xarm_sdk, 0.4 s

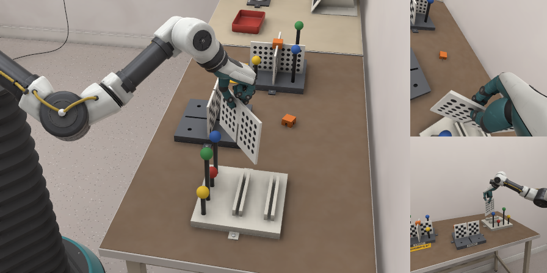R 508 -554 230, -1 0 -100, 94 -33 -1, 0, tips 15 37 124, 25 51 125, 8 53 125, -9 36 61, -21 40 53. Base. Camera -172 -1318 901, 48 63 -60, 78 -62 -3
arm.set_servo_cartesian([507.8, -553.7, 229.8, -179.3, 0.4, 70.6])
arm.set_gripper_position(0)
arm.move_thumb(14.7, 37.1, 123.7)
arm.move_index(25.3, 50.7, 125.4)
arm.move_middle(8.3, 53.0, 124.6)
arm.move_ring(-9.4, 35.9, 61.3)
arm.move_little(-21.2, 40.5, 52.7)
base.move(0.0, 0.0, 0.0)

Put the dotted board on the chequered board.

arm.set_servo_cartesian([531.4, -497.8, 250.6, -178.7, 0.0, 88.2])
arm.move_thumb(19.0, 68.5, 108.2)
arm.move_index(19.1, 34.9, 117.6)
arm.move_middle(5.0, 39.7, 117.1)
arm.move_ring(-9.5, 35.8, 61.3)
arm.move_little(-21.0, 40.5, 52.5)
base.move(0.0, -0.1, 0.0)
